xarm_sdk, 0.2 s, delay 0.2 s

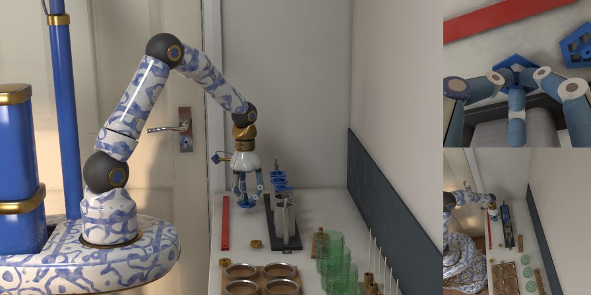R 411 279 48, 0 -1 -100, 74 67 0, 9, tips 0 -13 146, 10 5 147, -12 7 147. Base. Camera 361 -1640 720, -1 97 -26, 100 0 -3
arm.set_servo_cartesian([411.2, 279.2, 48.3, -179.9, 0.4, 132.4])
arm.set_gripper_position(54)
arm.move_thumb(0.0, -12.6, 146.3)
arm.move_index(10.1, 5.4, 146.8)
arm.move_middle(-11.9, 6.6, 146.8)
base.move(0.0, 0.0, 0.0)

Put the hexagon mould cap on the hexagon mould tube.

arm.set_servo_cartesian([432.6, 250.5, 142.9, -179.9, 0.3, 126.6])
arm.set_gripper_position(0)
arm.move_thumb(0.0, -5.1, 142.8)
arm.move_index(0.1, -0.1, 141.3)
arm.move_middle(-1.4, 0.1, 141.3)
base.move(0.1, 0.2, 0.0)
